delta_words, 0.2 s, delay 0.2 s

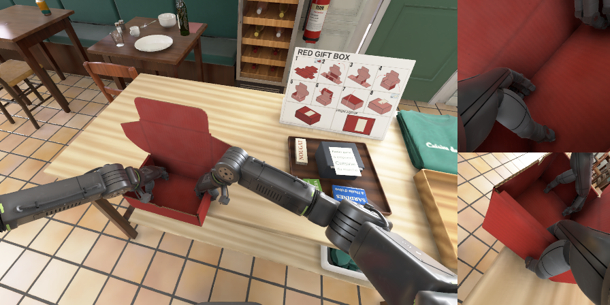R -58 612 321, 16 99 -5, -95 17 28, 17, tips 14 36 101, 17 67 107, 3 65 104, -10 68 102, -22 70 93. L -236 623 370, 0 100 2, -40 2 -92, 68, tips 12 2 104, 17 -78 105, 3 -79 105, -10 -79 102, -23 -80 90. Base. Head 0 50. Camera 1417, 0 77 64, 100 0 0

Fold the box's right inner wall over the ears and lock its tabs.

R left 3 up 2 away 2 tipaway 0 close 17t503528486i500486496m500484497r500494500l499503499 L down 16 tipaway 1 tipright 1 close 15t507476501i500500500m500504501r500500500l500501500 B500500500
